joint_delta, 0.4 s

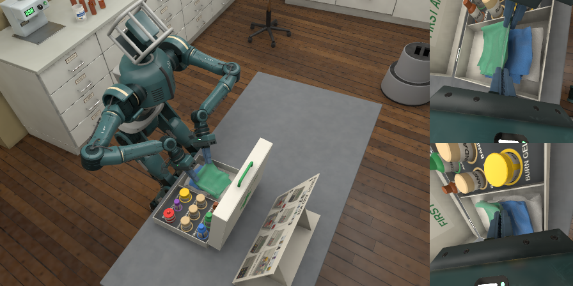R joints 106 72 -120 130 -129 62 163, 446 -285 72, 55 -2 -84, -84 3 -55, 3. L joints 82 5 -98 99 -137 56 9, 445 -173 70, 46 -53 -71, -84 1 -55, 3. Torso joints 326. Base. Camera 1072 -1016 1343, -38 55 -74, 87 49 -8

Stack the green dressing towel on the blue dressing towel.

R430532527536415499531497 L476496482528426521542501 T502 B500500500
